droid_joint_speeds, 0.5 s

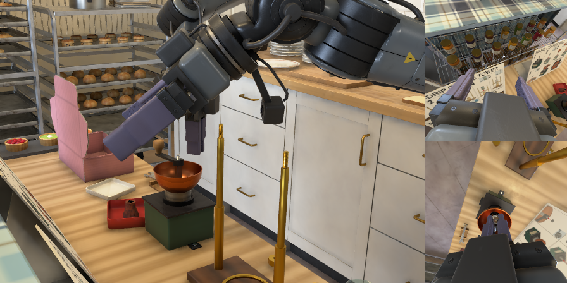R joints 13 56 -43 110 -76 -40 -28, 306 -313 219, 0 0 -100, 51 86 0, 12. L joints -20 -4 -9 132 1 -63 -9, 454 159 403, 75 -16 -64, -21 -98 0, 94. Torso joints 693. Base. Camera 469 706 564, -18 -93 -31, -98 19 1

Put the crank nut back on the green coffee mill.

[0.36, 0.17, -0.32, -0.11, 0.12, 0.26, -0.90, 1.00, 0.00, 0.00, 0.00, 0.00, 0.00, 0.00, 0.00, 0.00, 0.001, 0.000, 0.000, 0.000]
